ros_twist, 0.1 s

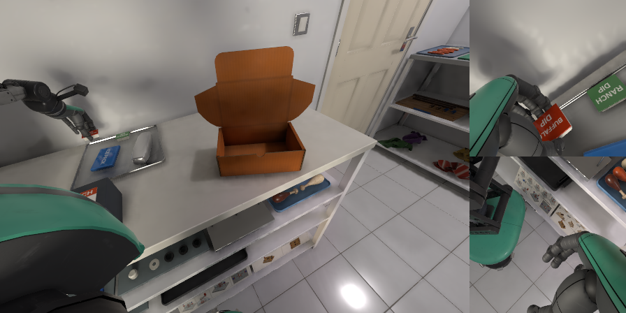R 348 -293 896, -36 -30 -88, 20 90 -39, 60, tips 15 9 124, 24 85 125, 6 85 125, -9 41 66, -22 39 59. L 310 811 967, 0 -1 -100, -56 -83 1, 31, tips 15 -23 124, 20 -70 126, 4 -68 125, -13 -66 121, -27 -66 109. Base. Head 32 33. Camera 144 46 1275, 62 44 -65, 52 -85 -8

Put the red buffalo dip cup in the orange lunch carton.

right_twist: {linear: {x: 0.000, y: 0.000, z: 0.000}, angular: {x: 0.00, y: 0.00, z: 0.00}}
right_gripper: {position: 0.060}
right_thumb: {thumb_x: 0.000, thumb_y: 0.000, thumb_z: 0.000}
right_index: {index_x: 0.000, index_y: 0.000, index_z: 0.000}
right_middle: {middle_x: 0.000, middle_y: 0.000, middle_z: 0.000}
right_ring: {ring_x: 0.000, ring_y: 0.000, ring_z: 0.000}
right_little: {little_x: 0.000, little_y: 0.000, little_z: 0.000}
left_twist: {linear: {x: 0.003, y: 0.001, z: 0.004}, angular: {x: 0.00, y: 0.00, z: 0.00}}
left_gripper: {position: 0.016}
left_thumb: {thumb_x: 0.000, thumb_y: 0.000, thumb_z: 0.000}
left_index: {index_x: 0.000, index_y: 0.000, index_z: 0.000}
left_middle: {middle_x: 0.000, middle_y: 0.000, middle_z: 0.000}
left_ring: {ring_x: 0.000, ring_y: 0.000, ring_z: 0.000}
left_little: {little_x: 0.000, little_y: 0.000, little_z: 0.000}
cmd_vel: {linear: {x: 0.000, y: 0.000}, angular: {z: 0.00}}
head: {pan: 0.00, tilt: 0.00}
